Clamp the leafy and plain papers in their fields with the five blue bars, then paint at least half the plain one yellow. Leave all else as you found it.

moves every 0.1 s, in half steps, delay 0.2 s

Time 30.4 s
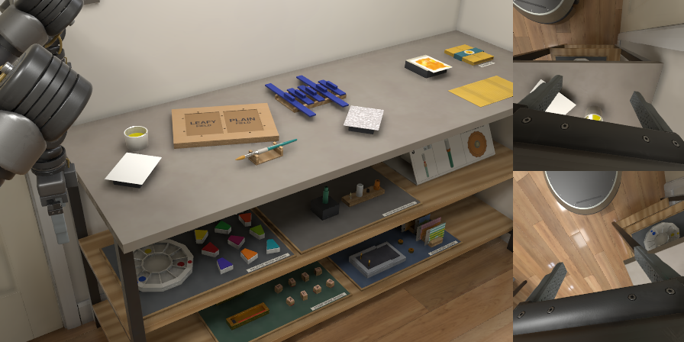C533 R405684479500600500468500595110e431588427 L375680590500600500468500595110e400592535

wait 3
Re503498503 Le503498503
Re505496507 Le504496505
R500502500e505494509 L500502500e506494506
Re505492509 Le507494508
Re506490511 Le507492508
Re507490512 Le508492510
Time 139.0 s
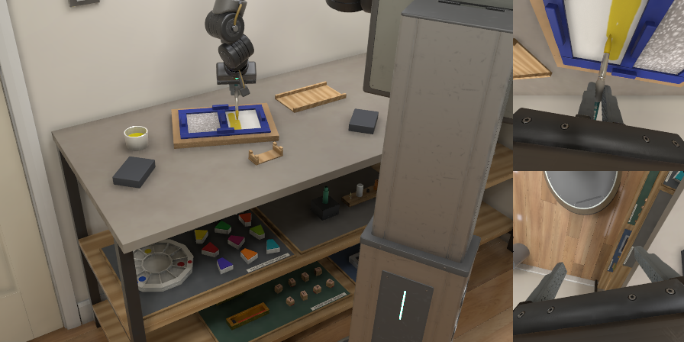C533 R625684579500600500412500547110e669572583 L485696655497583556400501494012e500578632

L496500536
L504500524
L515500507
L518500485
L512500468
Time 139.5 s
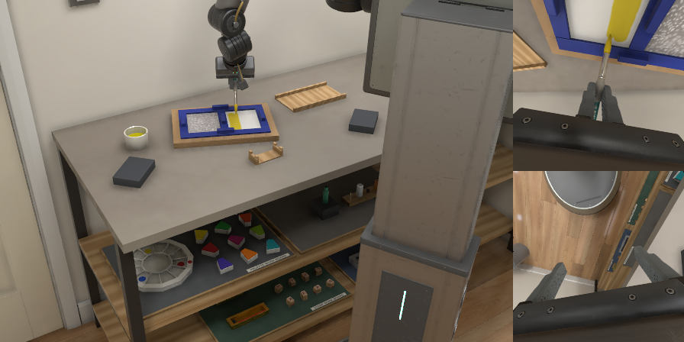C533 R625684579500600500412500547110e669572583 L485696664497583556400500494012e503577634

L507500459
L505500460
L505500462
L507502461
L507502459
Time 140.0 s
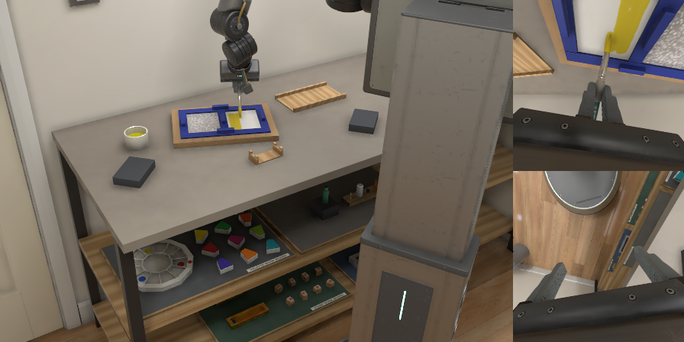C533 R625684579500600500412500547110e669572583 L488696655497583556400500494012e500578633

L507500459
L505500460
L507500459
L507502461
L507502466
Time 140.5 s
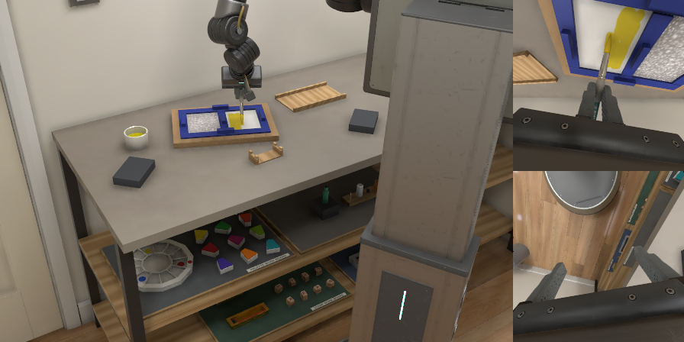C533 R625684579500600500412500547110e669572583 L489696644497583556400500494012e495580629

L503500478
hold
L500502500
hold
L500496500
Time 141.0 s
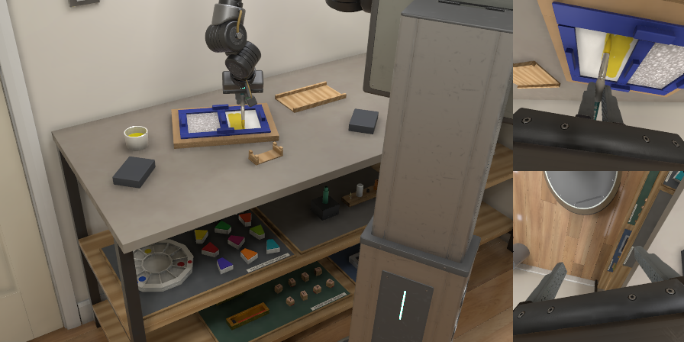C533 R625684579500600500412500547110e669572583 L490696638497583556400500494012e491582627

L500480500
L500460500
L490438497
L474428492501500502500
L443452484
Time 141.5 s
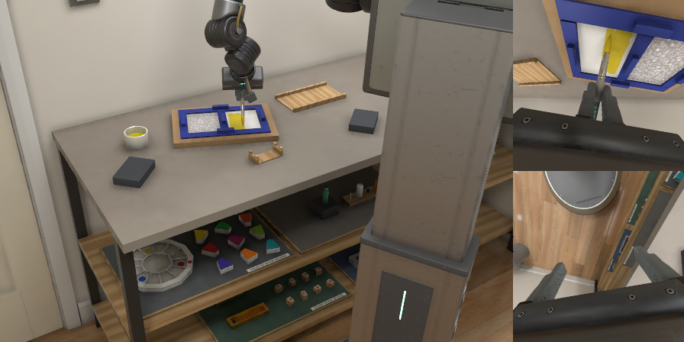C533 R625684579500600500412500547110e669572583 L490690638497583556400501494012e494575629

L412482479
L395500474
L395502474
L397500474
L399498473
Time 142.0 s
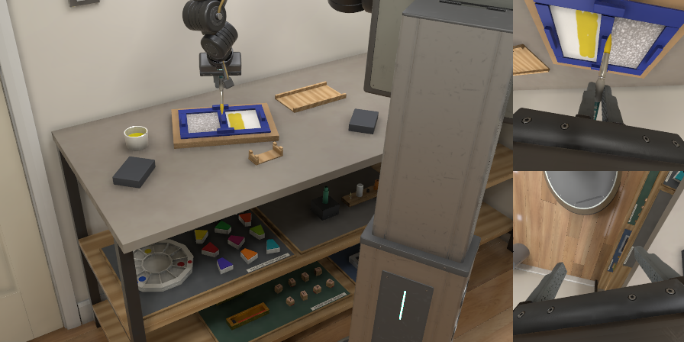C533 R625684579500600500412500547110e669572583 L469682633497583556400500494012e487573622

L401498474
L399500473
L399500473
L397500474
L399500475
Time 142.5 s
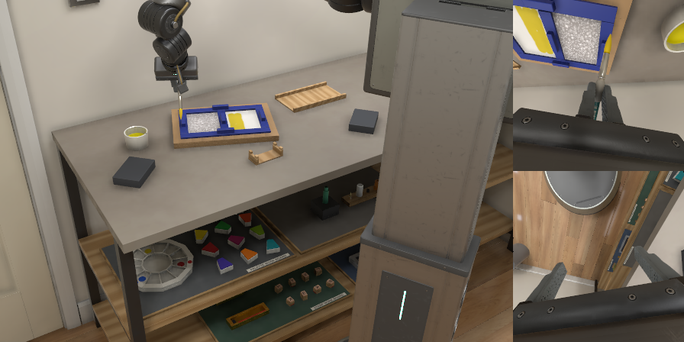C533 R625684579500600500412500547110e670572583 L441682626497583556400500494012e474580610

L404502475
L427520480
L450540486
L477554496
L494558500
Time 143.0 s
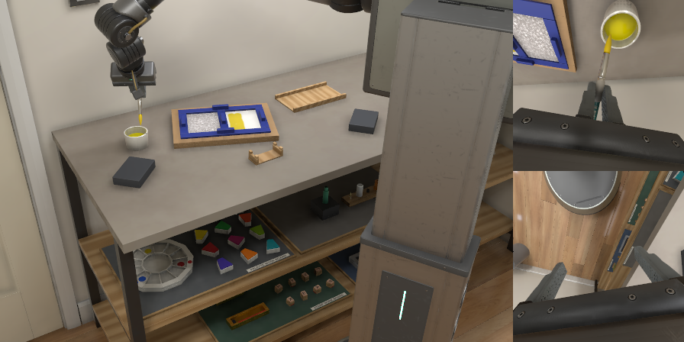C533 R625684579500600500412500547110e669572583 L417685620497583556400500494012e463590593

L501548502
L502532499
L502500499
L502466499
L504436501
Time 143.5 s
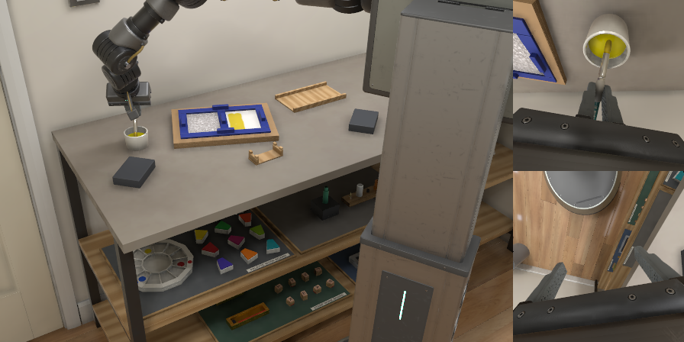C533 R625684579500600500412500547110e669572583 L415697620496583556400500494012e460595586

L514424503
L545444512
L578470521
L594488525
L598496524
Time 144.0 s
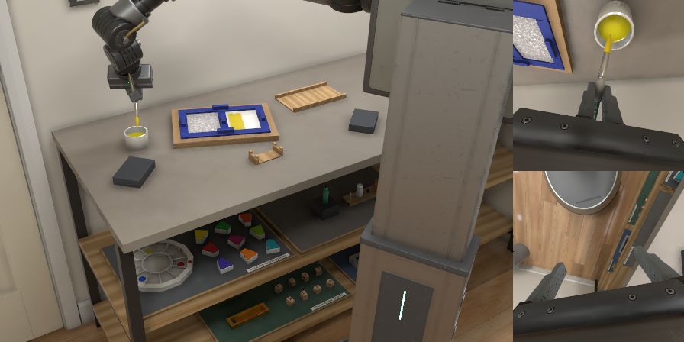C533 R625684579500600500412500547110e669572583 L422683621496583556400499493012e468584602

L600500523
L598500524e548480555
L599500526e548478551
L598500524e543480542
L599498526e544478539
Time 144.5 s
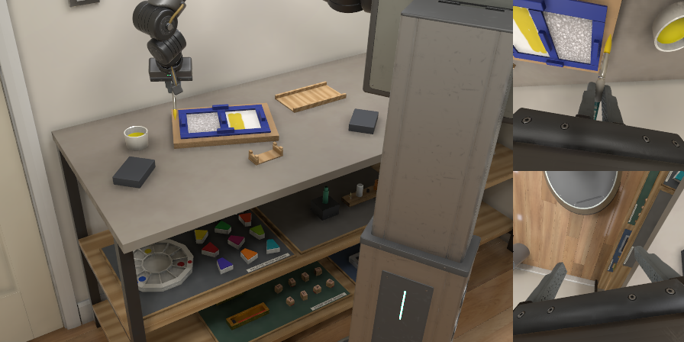C533 R625684579500600500412500547110e669572583 L448682628496583556400499493012e480577617

L598500524e543478536
L598500524
L597500522
L595500523
L591506522
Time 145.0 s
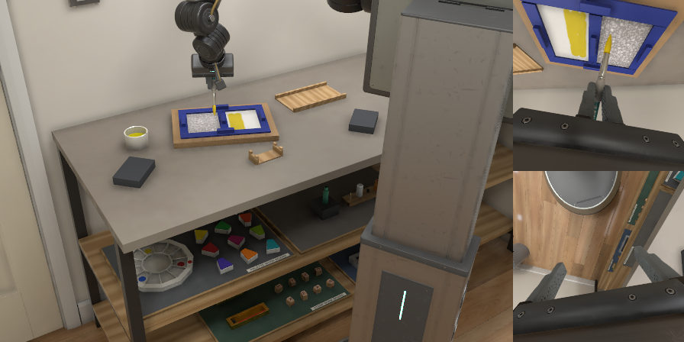C533 R625684579500600500412500547110e669572583 L475682635496583556400499493012e492572626

L563528515
L533550509
L510554503
L500548500
L499534498
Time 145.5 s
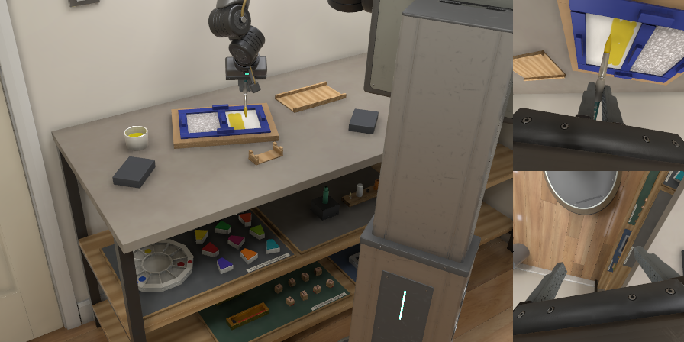C533 R625684579500600500412500547110e669572583 L493689639496583556400500494012e495577630

L502518499
hold
hold
hold
L499500498
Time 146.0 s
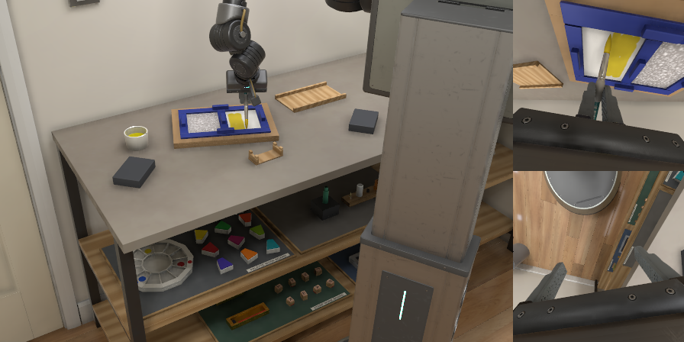C533 R625684579500600500412500547110e669572583 L493696639496583556400500494012e494582629

L498500501
L497500516
L496500531
L495500538
L495500540
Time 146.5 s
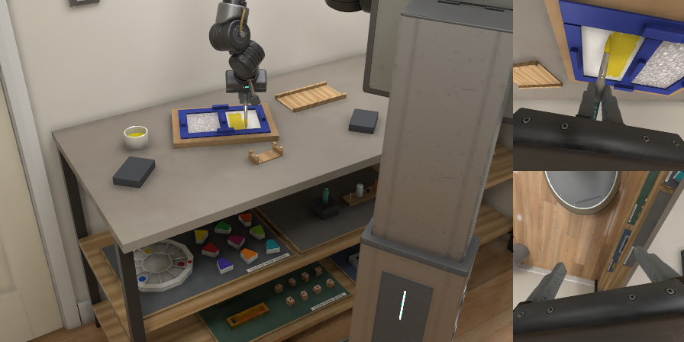C533 R625684579500600500412500547110e669572583 L492696641497583556400500494012e496581630

L493500541
L493500539
L495500538
L495500538
L495500540
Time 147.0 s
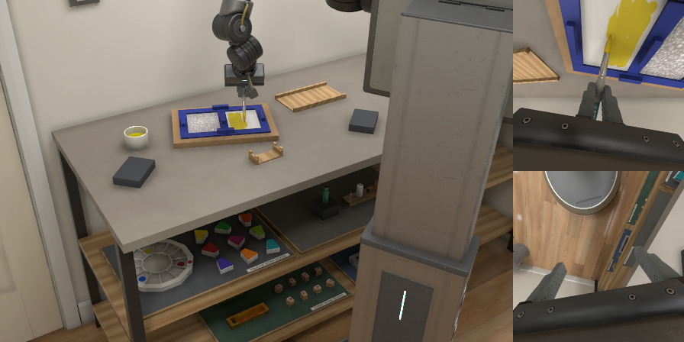C533 R625684579500600500412500547110e669572583 L491696652497583556400500494012e502578634

L493500541
L493500539
L496500536
L506500523
L515500507
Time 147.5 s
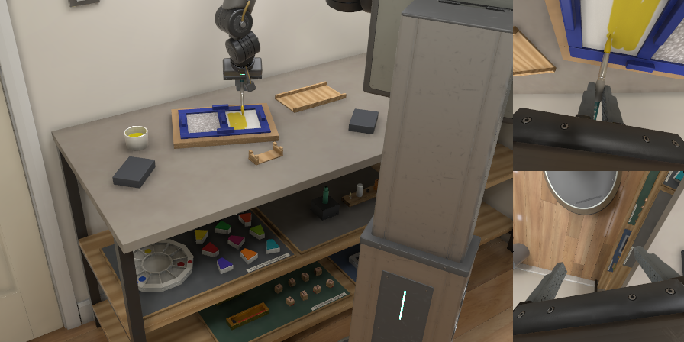C533 R625684579500600500412500547110e669572583 L489696663496583556400500494012e506577636

L516502486
L512500468
L507500459
L505500460
L505502460
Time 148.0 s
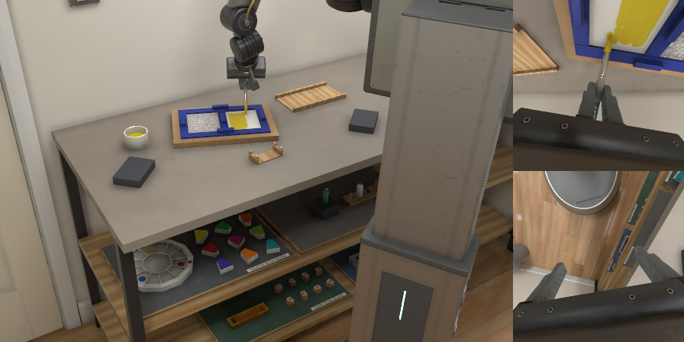C533 R625684579500600500412500547110e669572583 L492696660496583556400500494012e508578637

L507502459
L507500459
L507500461
L507502461
L507502461
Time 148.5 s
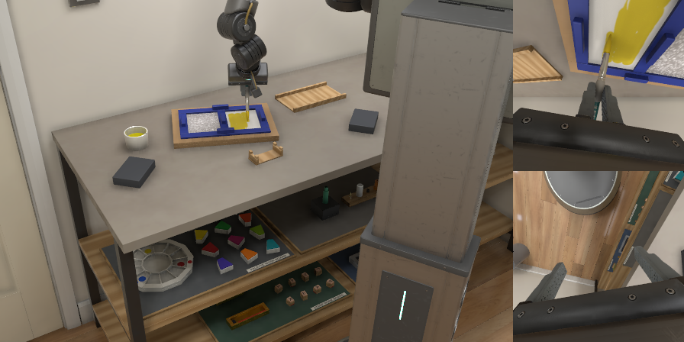C533 R625684579500600500412500547110e669572583 L494696650496583556400500494012e503580634

L507500459
L508500463
L512502481
L516500498
L511500519
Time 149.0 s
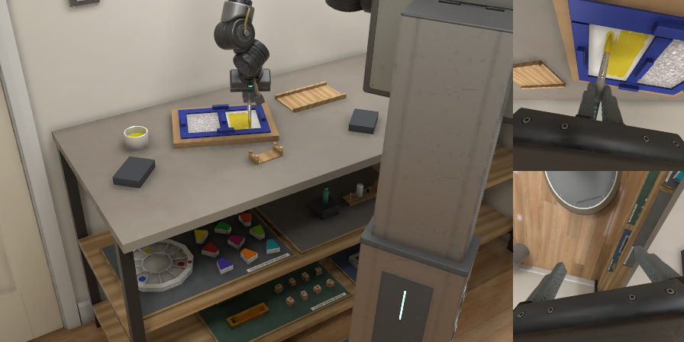C533 R625684579500600500412500547110e669572583 L495696639496583556400500493012e498583632

L501502533
L495500540
L493500539
L491500539
L493500541
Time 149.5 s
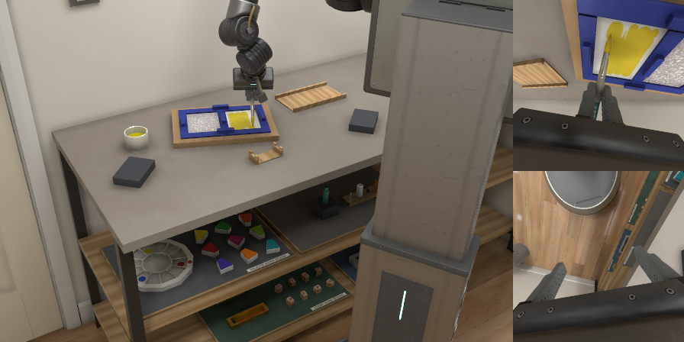C533 R625684579500600500412500547110e669572583 L497696646497583556400500494012e506581636

L495500540
L495500540
L493500541
L493500539
L495500538
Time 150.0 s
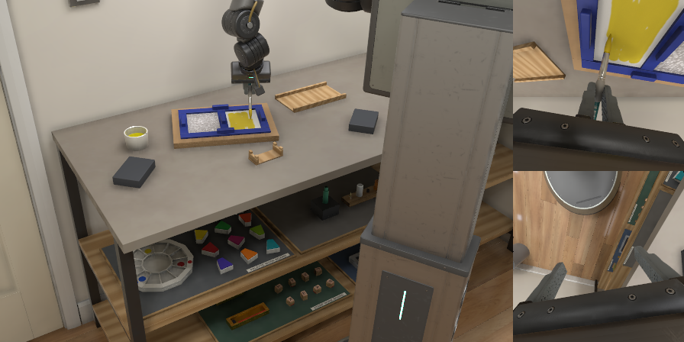C533 R625684579500600500412500547110e669572583 L495696657496583556400500494012e512579638

L496500536
L507500525
L516500509
L516500486500500500500
L509500467
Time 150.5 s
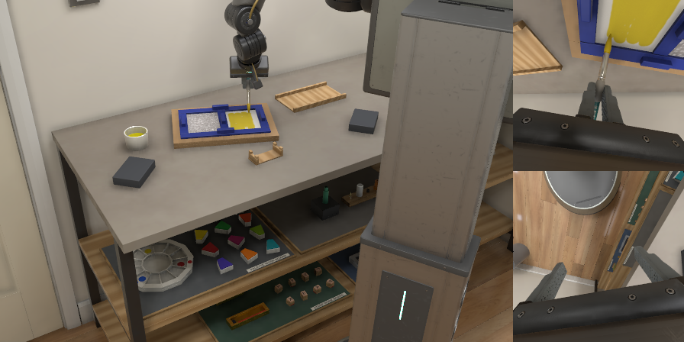C533 R625684579500600500412500547110e669572583 L495696666496583556400500494012e515578640

L505500460
L505502460
L507502461
L507502459
L507502459
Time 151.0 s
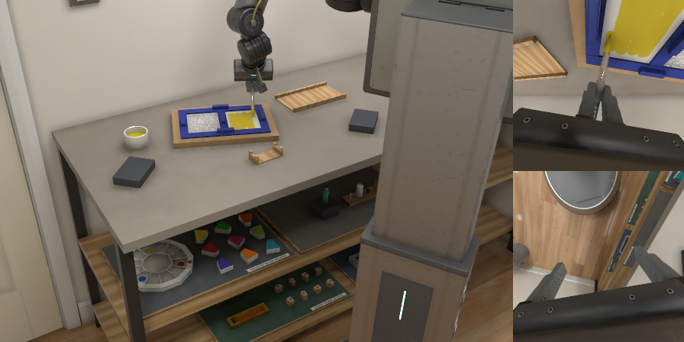C533 R625684579500600500412500547110e669572583 L497696657496583556400500494012e513579639

L507502459
L507502461
L505502462
L505500462
L505500462
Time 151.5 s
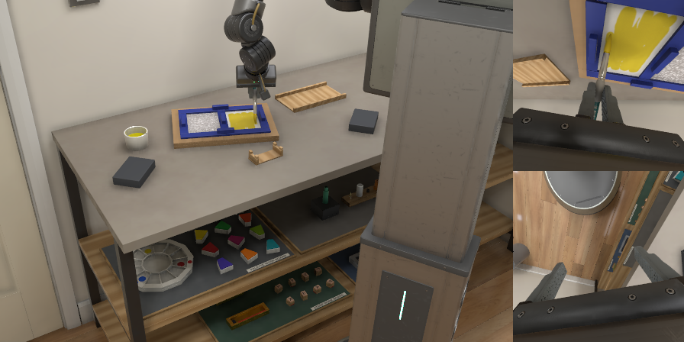C533 R625684579500600500412500547110e669572583 L499696646496583556400500494012e507582637

L504502477
hold
hold
hold
L500480500
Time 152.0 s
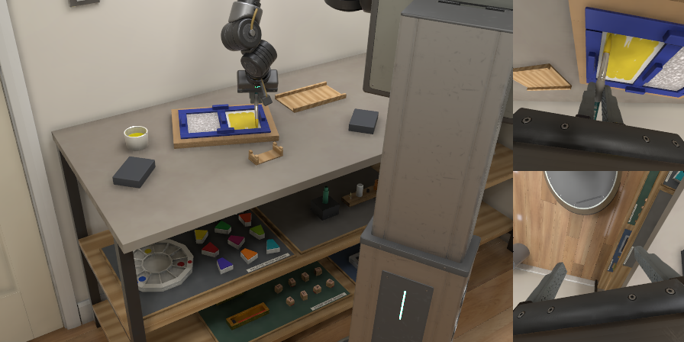C533 R625684579500600500412500547110e669572583 L500696640496583556400500494012e506585636

L499458498
L501438497498504501500
L504432494494508500500
L507458489485514501500
L507492483478520504500
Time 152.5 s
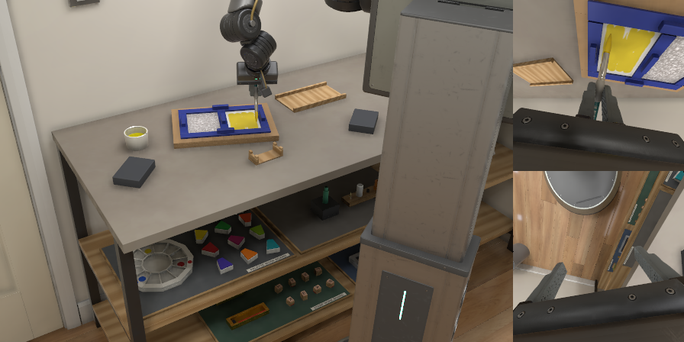C533 R625684579500600500412500547110e669572583 L500686639497584554400500496012e508574637

L505510479475522503500
L504514477474524503500
L506514475474524503500
L508514474474522505500
L509514473475522507500
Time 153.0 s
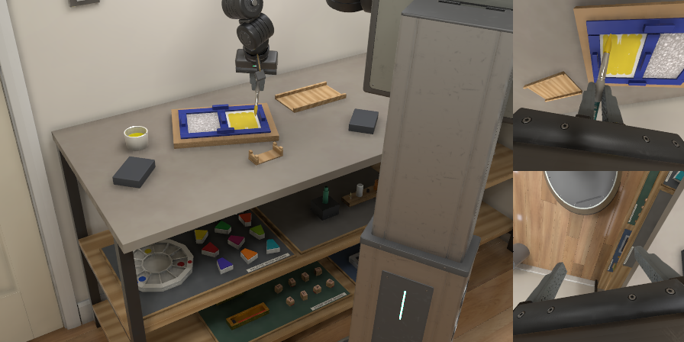C533 R625684579500600500412500547110e669572583 L502685634504593535401498516012e521571641

L511514473475524507500
L511514471475524507500
L509514467476524509500
L511516466476524511500
L513516466476524511500
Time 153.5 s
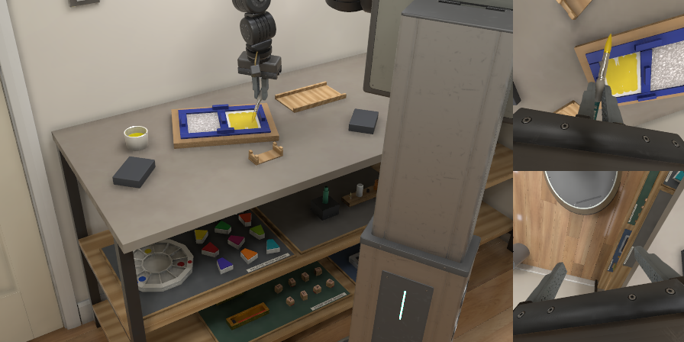C533 R625684579500600500412500547110e669572583 L504689626503599511407499538012e536575645

L510516464477524513500
L510516462479522514500
L509516461479522514500
L508516459480524516500
L508516457481524518500e589558487
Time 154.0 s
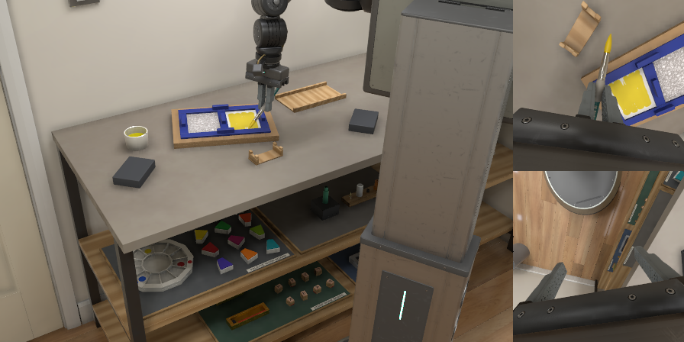C533 R625684579500600500412500547110e669572583 L507694616492599491418499558012e554584646

L508518457481524518500e598574477
L508518457481524518500e603580467
L507516455482522519500e603582454
L506516457483522517500e595582446
L505514462486520516500e581574443
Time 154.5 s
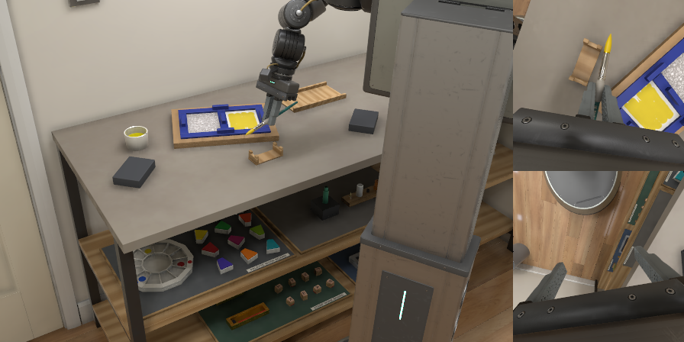C533 R625684579500600500412500547110e669572583 L509699605472593477434499575012e581604638

L505510473490514512500e556550454
L502506482492510507500e534528471
L499504492
L499502498
hold
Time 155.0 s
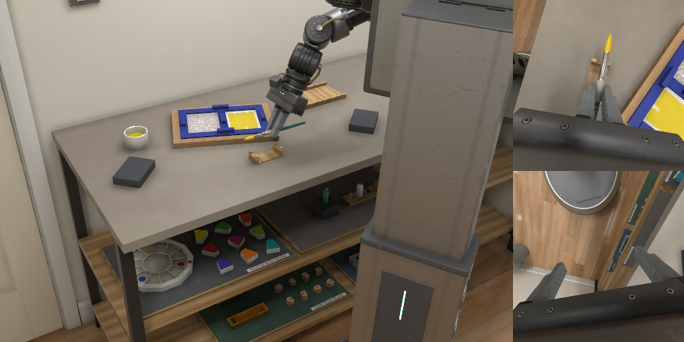C533 R625684579500600500412500547110e669572583 L510702597459587472445501584012e594616628

hold
L491510493
L480522486501500502500
L475532484
L475534484
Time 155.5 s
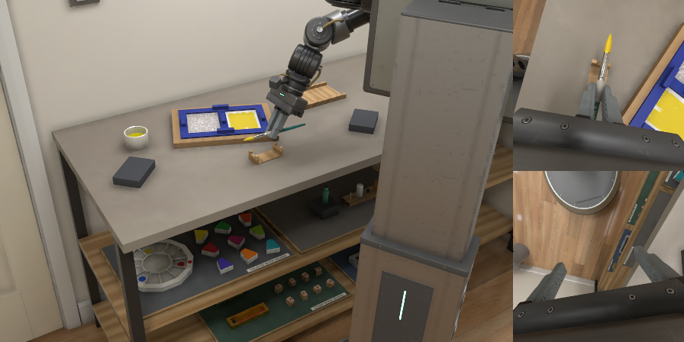C533 R625684579500600500412500547110e669572583 L508703596458587472445500584012e592619628

L485530488
L496526495
L502520499
L500516500
hold
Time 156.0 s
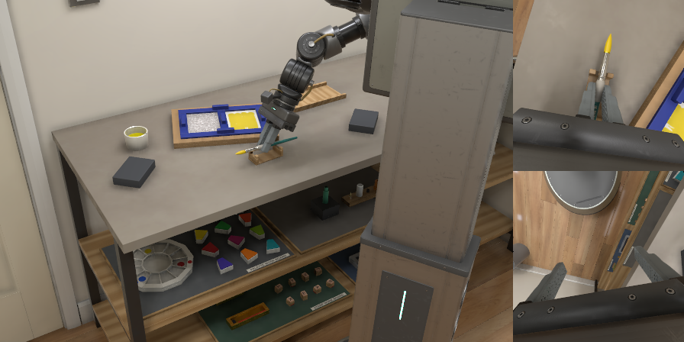C533 R625684579500600500412500547110e669572583 L504712593458586472445500584012e589626626

hold
L500502500
hold
hold
L500500500
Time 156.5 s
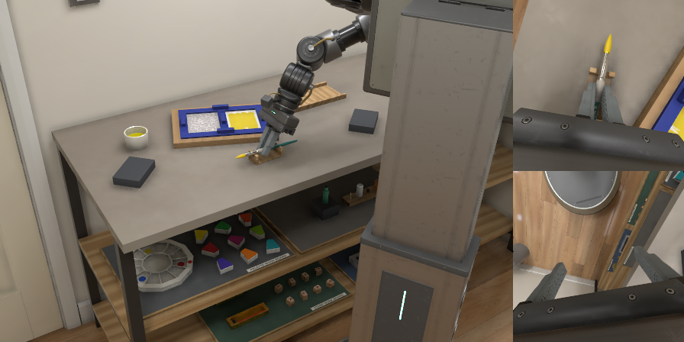C533 R625684579500600500412500547110e669572583 L504713593458587473445500584012e589627625

hold
hold
hold
L500500500500500500521
hold
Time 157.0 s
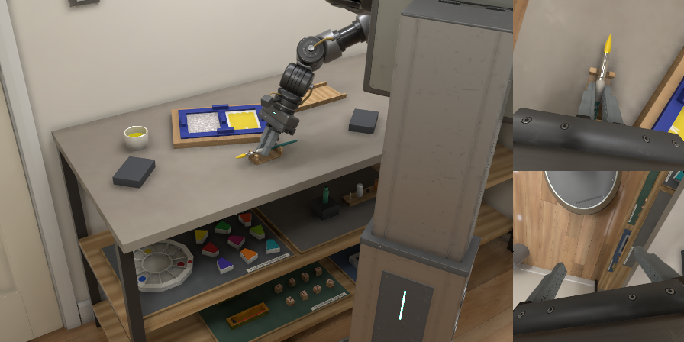C533 R625684579500600500412500547110e669572583 L504713593458587472445500584012e589627625

hold
hold
hold
hold
L503492501
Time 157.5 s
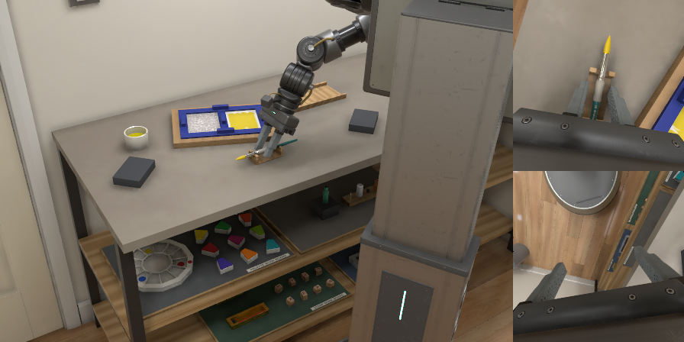C533 R625684579500600500412500547110e669572583 L504713593458587472445500584033e589627625

L511478507
L519456512
L525432516
L527416516500498500540
L519412510500498500540
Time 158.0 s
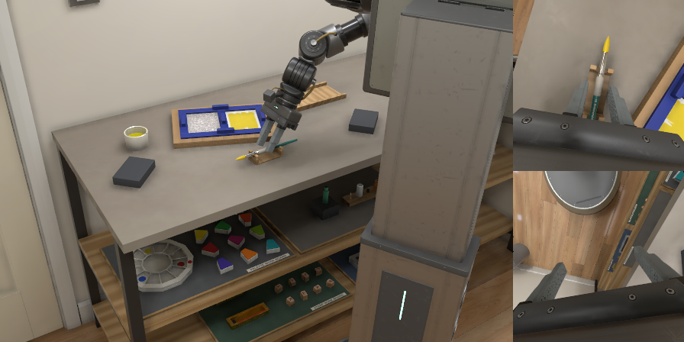C533 R625684579500600500412500547110e669572583 L507706595458587473445500584033e593619627

L510420503500500500540
L503442501500500500540
L500464500498500501540
L497486499498500501540
L498498501500500500537
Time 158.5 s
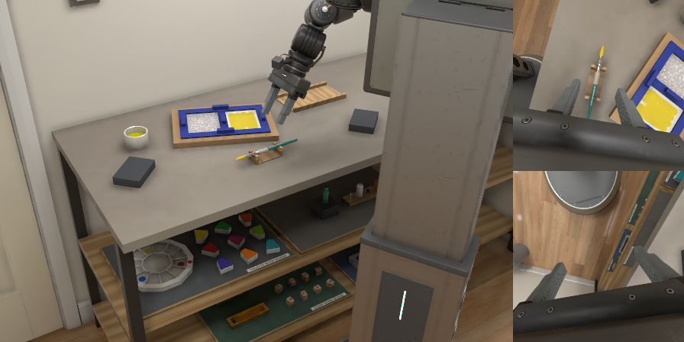C533 R625684579500600500412500547110e669572583 L511686597458587473445500583071e596603631

L500500500e497494503
hold
hold
hold
hold
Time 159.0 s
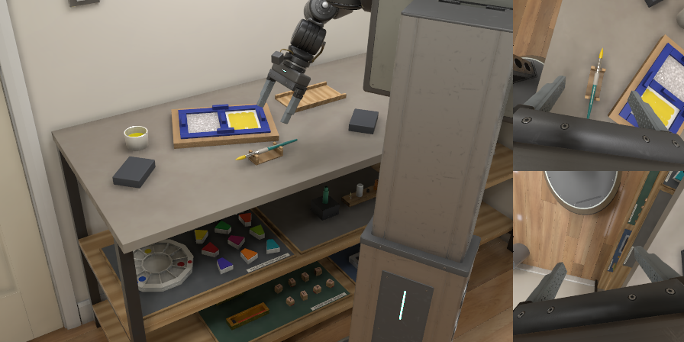C533 R625684579500600500412500547110e669572583 L510685597458587472445500583110e595602632

hold
hold
hold
hold
hold
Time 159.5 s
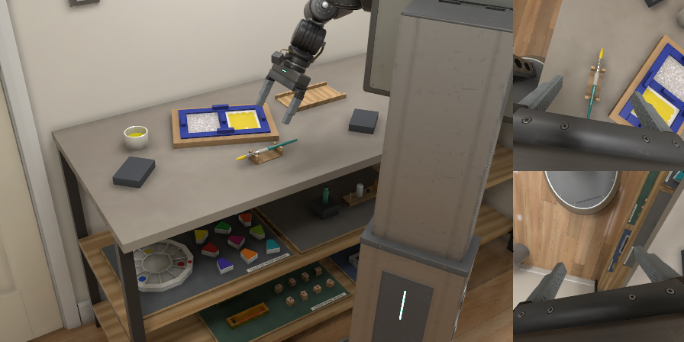C533 R625684579500600500412500547110e669572583 L510685597458587472445500583110e595602632

hold
hold
hold
hold
hold
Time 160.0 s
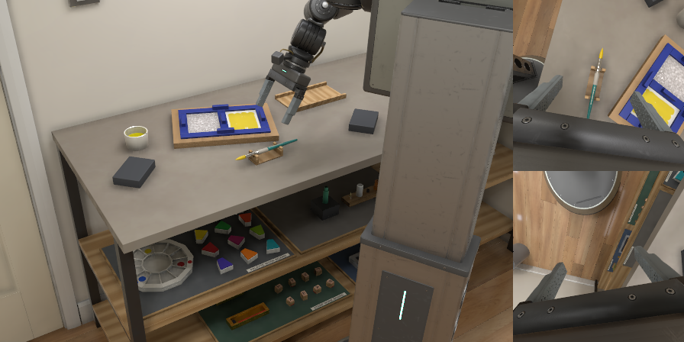C533 R625684579500600500412500547110e669572583 L510685597458587472445500583110e595602632

hold
hold
hold
hold
hold
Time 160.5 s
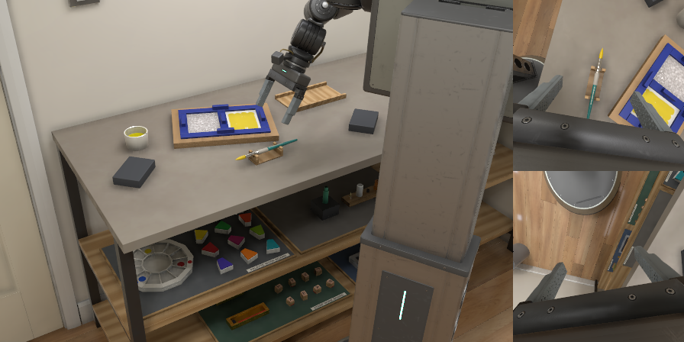C533 R625684579500600500412500547110e669572583 L510685597458587472445500583110e595602632

done
